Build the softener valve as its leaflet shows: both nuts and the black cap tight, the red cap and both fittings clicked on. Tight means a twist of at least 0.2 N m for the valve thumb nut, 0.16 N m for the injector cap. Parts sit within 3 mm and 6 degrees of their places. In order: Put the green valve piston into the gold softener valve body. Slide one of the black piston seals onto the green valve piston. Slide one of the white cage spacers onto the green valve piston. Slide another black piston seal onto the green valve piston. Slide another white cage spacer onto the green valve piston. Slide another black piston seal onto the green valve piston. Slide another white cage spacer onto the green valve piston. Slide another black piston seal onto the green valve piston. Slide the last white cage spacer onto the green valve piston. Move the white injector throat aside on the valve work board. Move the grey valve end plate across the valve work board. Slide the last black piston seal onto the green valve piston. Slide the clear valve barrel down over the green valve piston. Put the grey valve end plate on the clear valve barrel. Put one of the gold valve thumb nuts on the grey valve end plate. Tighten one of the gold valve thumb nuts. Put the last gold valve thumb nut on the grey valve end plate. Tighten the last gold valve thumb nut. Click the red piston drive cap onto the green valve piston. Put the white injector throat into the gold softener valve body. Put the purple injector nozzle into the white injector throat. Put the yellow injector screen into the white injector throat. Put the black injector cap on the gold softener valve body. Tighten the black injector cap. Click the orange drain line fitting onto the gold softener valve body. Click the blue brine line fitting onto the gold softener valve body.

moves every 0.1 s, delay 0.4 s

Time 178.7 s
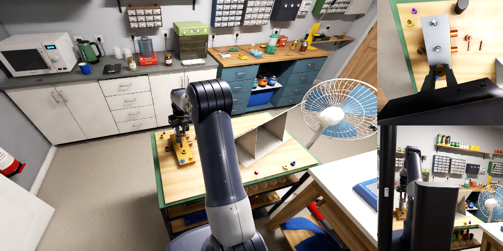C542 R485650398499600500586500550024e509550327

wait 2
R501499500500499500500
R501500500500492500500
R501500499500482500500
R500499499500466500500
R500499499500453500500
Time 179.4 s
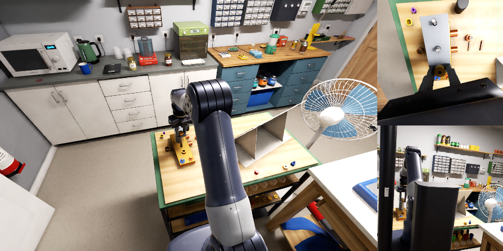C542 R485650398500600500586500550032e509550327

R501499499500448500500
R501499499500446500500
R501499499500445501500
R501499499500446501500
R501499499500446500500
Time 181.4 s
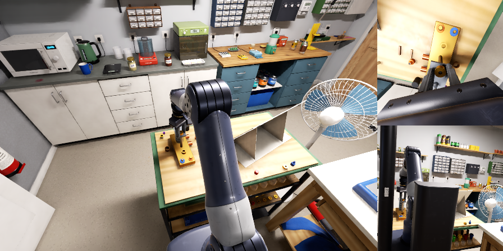C542 R486650398501600500453501412032e509550327

R500499499500447500500
R501499499500449500500
R501499499500469501500
hold
R501499499500499500500
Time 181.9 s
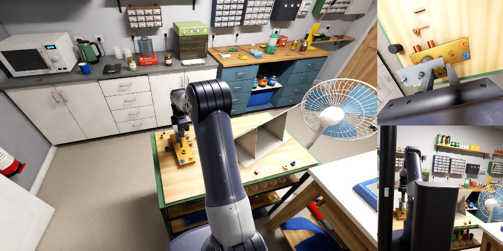C542 R485650398500600501552500415032e509550327

R501499499500500500467
R500500499500500500500
hold
hold
R501500499500504500500
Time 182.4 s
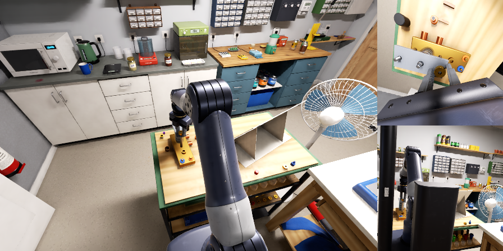C542 R486650398500600500580500440032e509550327

R501500499500522500500
R501500499500541500500
R501500499500550500500
R501500499500552500500
R501500499500552499500
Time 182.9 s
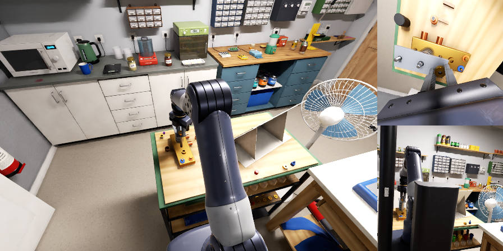C542 R485650398500600500576500435024e509550327

R501499499500551499500
R501499499500552500500
R501499499500551500500
R501499499500552500500
R501499500500552500500
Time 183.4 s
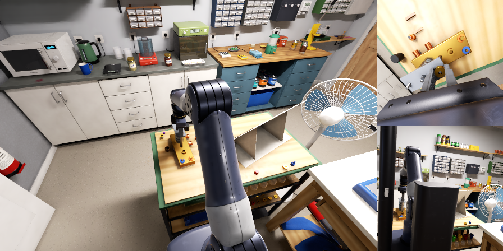C542 R486650398500600500491501400024e509550327

R501499500500552500500
R501499500500552500500
R501499500500551500500
R501499500500551500500
R501499500500552500500
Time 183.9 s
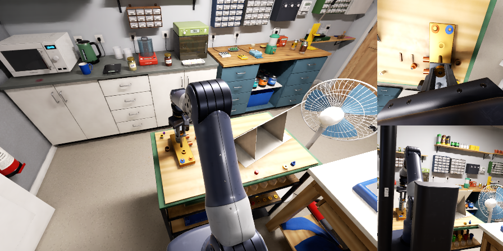C542 R486650398500600500412500452024e509550327

R501499500500552500500
R501499500500552500500
R502499500500551500500
R502499500500552500500
R502499499500552500500
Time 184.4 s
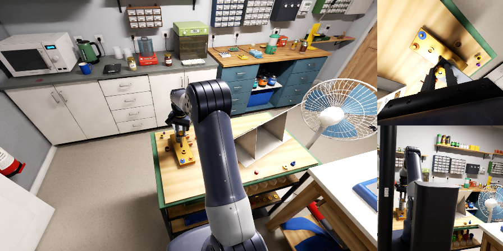C542 R485650398500600500411500546024e509550327

R502499499500552500500
R502499499500551500500
R502499499500552500500
R502499499499551500500
R502499499499551500500
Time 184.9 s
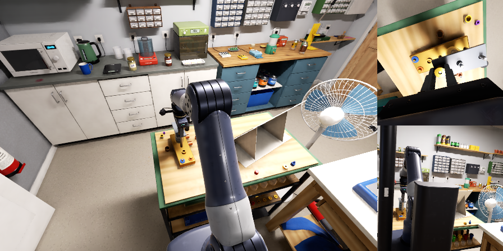C542 R485650398499600500489500599024e509550327

R502499499500548500500
R502499499500530500500
hold
R502499499500502500500
hold
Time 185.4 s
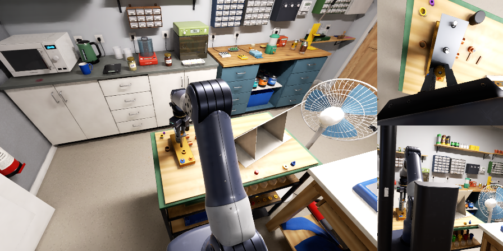C542 R485651398499600500577500564024e509550327

hold
R501499499500499500514
R501499499500499500508
R501499499
hold
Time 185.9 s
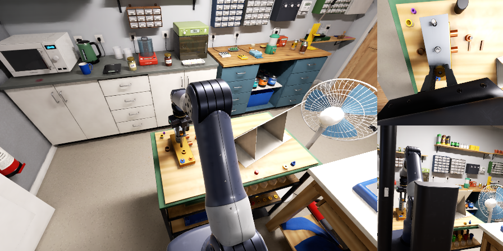C542 R485651398499600500587500550024e509550327

R501499499500499500500
R501499499500492500500
R501499499500482500500
R500499499500466500500
R500500499500452500500
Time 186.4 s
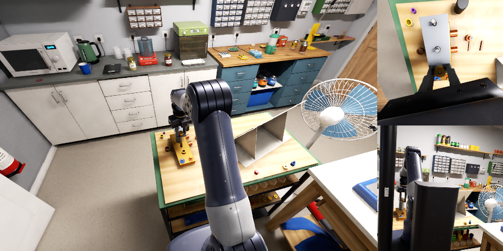C542 R485651398500600500586500550032e509550327

R501500499500447500500
R501499499500446500500
R501499499500445500500
R501499499500446501500
R501499499500446501500
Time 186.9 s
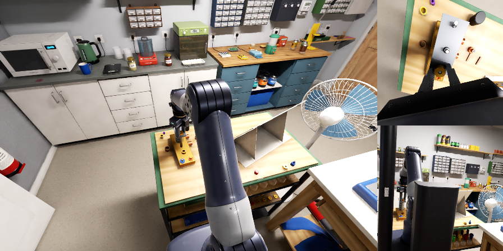C542 R485651398500600500544500590032e509550327

R501499499500446500500
R500499499500446500500
R500499499500446500500
R501499499500447500500
R501499499500447500500
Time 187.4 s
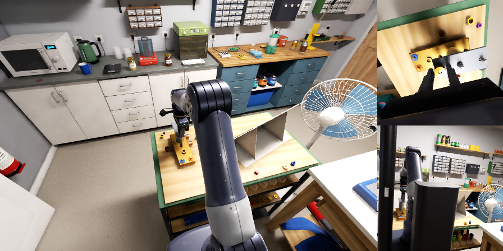C542 R486651398500600500445500584032e509550327

R501499499500446500500
R501499499500445500500
R501499499500446500500
R501500499500446500500
R501500499500447500500
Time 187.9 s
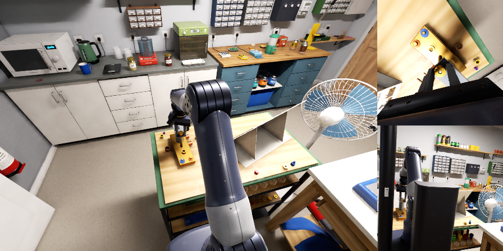C542 R485650398500600500400500496032e509550327

R501499499500445500500
R501499500500446500500
R501499500500446500500
R501499499500447500500
R500499499500446501500
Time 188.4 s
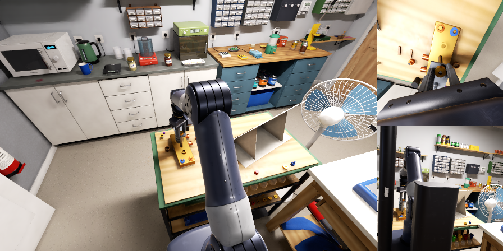C542 R486651398501600500453500412032e509550327

R500499499500446501500
R501499499500450500500
R501499499500470500500
R500500499500489500500
hold
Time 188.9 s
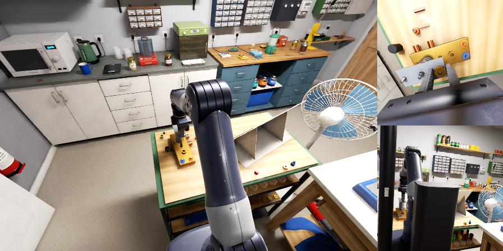C542 R485650398500600500553500415032e509550327

R501499499500500500468
hold
hold
hold
R501499499501504500500
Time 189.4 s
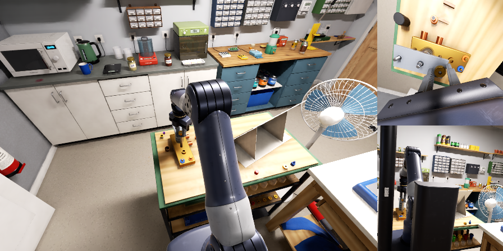C542 R485651398500600500580500441032e509550327

R501499499501522500500
R501499499500542500500
R501499499500550500500
R501499499500551500500
R501499499500552500500
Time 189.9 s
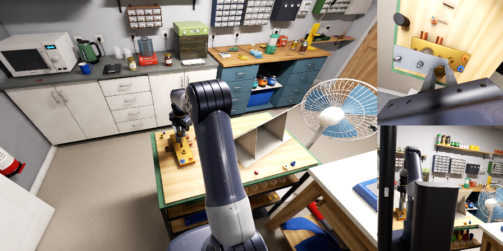C542 R485651398500600500576500435024e509550327

R501499499500552500500
R501499499500551500500
R501499499500552500500
R501499499500552500500
R501499499500551499500
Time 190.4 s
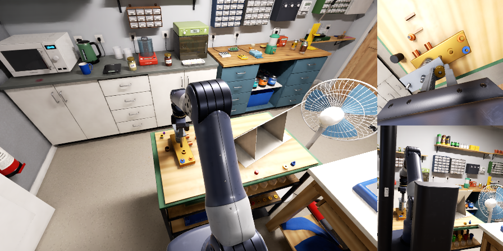C542 R485651398500600500492500400024e509550327

R501498499500551499500
R501498499500552500500
R501498499500551500500
R501498499500552499500
R501498499500551499500
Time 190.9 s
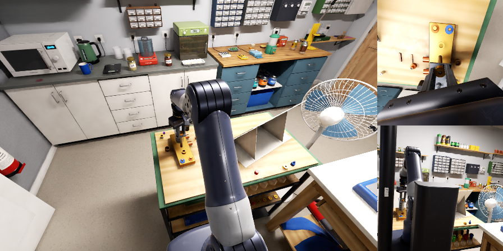C542 R485651398500600500412500452024e509550327

R501498499500551500500
R501498499500552500500
R501498499500552499500
R501498499500552500500
R501498499500551500500
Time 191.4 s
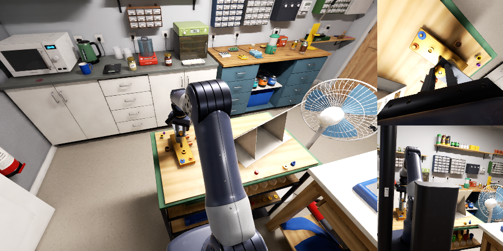C542 R485651398500600500411500546024e509550327

R501498499500552500500
R501498499500552500500
R501498499500551500500
R501498499500552500500
R501498499500552500500
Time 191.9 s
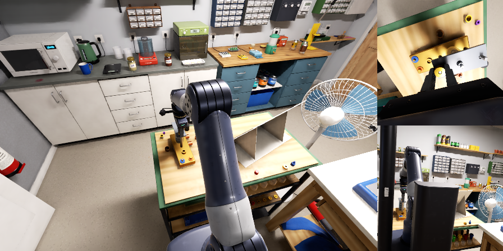C542 R485651398500600500490500599024e509550327

R501498499500548500500
R501498499500530500500
hold
hold
hold
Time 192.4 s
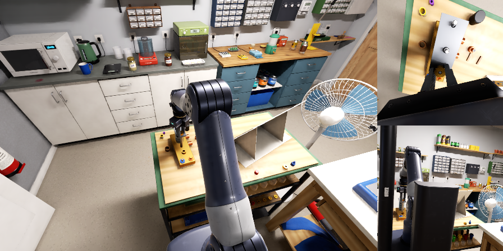C542 R485651398499600500577500564024e509550327

hold
hold
R501497499
hold
hold
R501497499500500500515
R501497499500500500508
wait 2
R501500499499496500500
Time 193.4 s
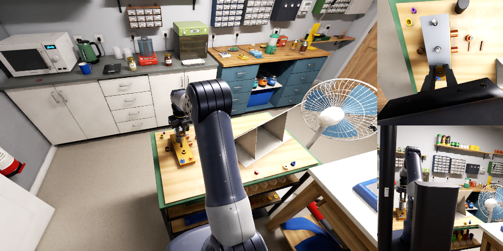C542 R485651398499600501586500550024e509550327

R501500499500488500500
R501500499500475500500
R500499499500459500500
R500499499500449500500
R501499499500446500500
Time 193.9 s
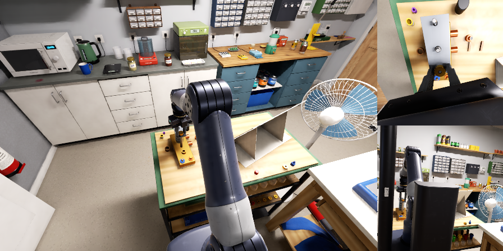C542 R485650398500600500584500555032e509550327

R501499499500445500500
R501499499500446501500
R501499499500446501500
R501499499500446500500
R501499499500445500500
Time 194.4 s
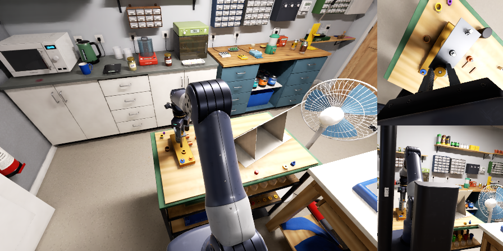C542 R485650398500600500514500599032e509550327

R501499499500445500500
R501499499500446500500
R500499499500445500500
R500500499500446500500
R501500499500446500500
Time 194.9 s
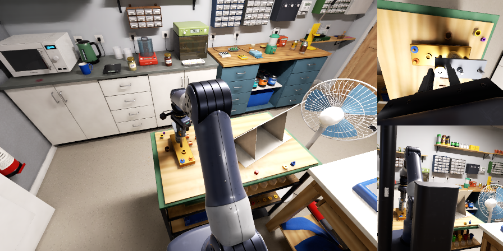C542 R486650398500600500422500563032e509550327

R501499499500446500500
R501499499500446500500
R501499499500447500500
R501499499500446500500
R501499499500446500500
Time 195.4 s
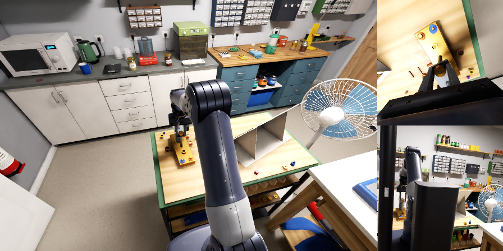C542 R485650398501600500407501464032e509550327

R501499499500445500500
R501499500500446500500
R501499500500447500500
R500499499500446500500
R500499499500446501500
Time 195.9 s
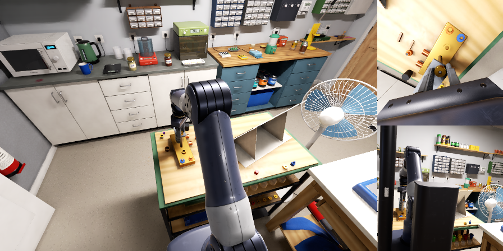C542 R486650398501600500483500401032e509550327

R501499499500457501500
R501500499500480500500
hold
R500499499500500500500
R501499499500500500467
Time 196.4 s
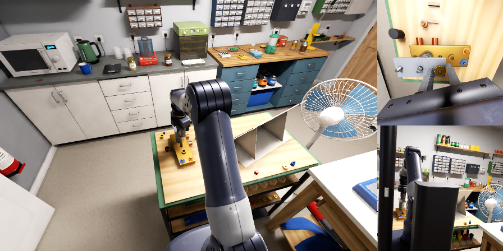C542 R485650398500600500574500433032e509550327

hold
hold
R501499499
R501499499500512500500
R501499499500533500500
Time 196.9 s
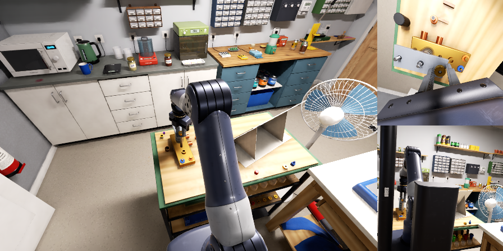C542 R485650398500600500580500440026e509550327

R501499499500546500500
R501499499500550500500
R501499499500551500500
R501499499500552500500
R501499499500552499500
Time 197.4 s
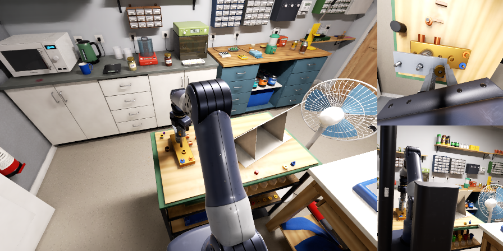C542 R485650398500600500556500417025e509550327

R501499499500552499500
R501499499500552500500
R501499499500552500500
R501499499500551500500
R501499499500552500500
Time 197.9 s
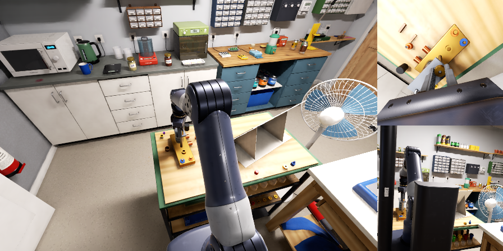C542 R485650398500600500463500407025e509550327

R501499499500551500500
R501499499500552500500
R501499499500552499500
R501499499500551499500
R501499499500552500500
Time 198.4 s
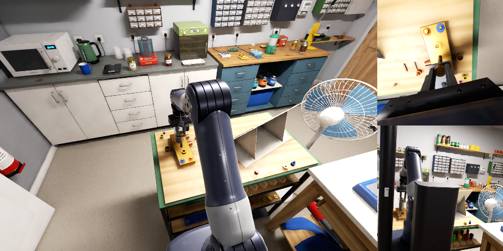C542 R485650398500600500402500479025e509550327

R501498499500551500500
R501498499500552500500
R501498499500551500500
R501498499500552500500
R501498499499551500500
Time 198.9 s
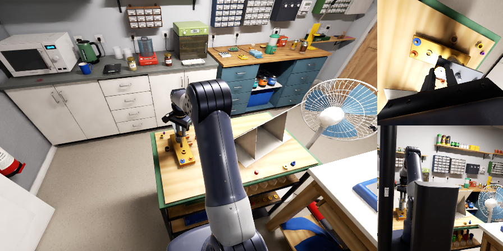C542 R485651398500600500429500570025e509550327

R501498499499551500500
R501498499500551500500
R501498499500552500500
R501498499500552500500
R501498499499539500500
